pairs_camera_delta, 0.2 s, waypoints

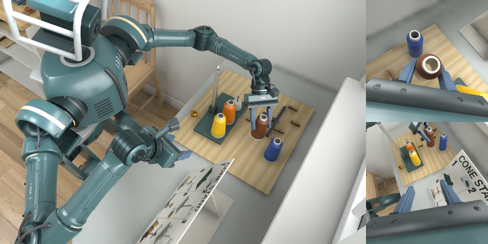R -12 67 819, 50 6 86, 67 60 -44, 60. L 287 12 1081, 8 96 25, -99 10 -6, 48. Base. Camera 1770, -1 -58 -81

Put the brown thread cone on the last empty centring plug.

R: position x=+0 y=+0 z=+0 | L: position x=-14 y=-51 z=-13 rotation rx=+0.0 ry=-3.5 rz=-4.8 grip=-3 | base forward=+0 left=+0 turn_left=+0.0
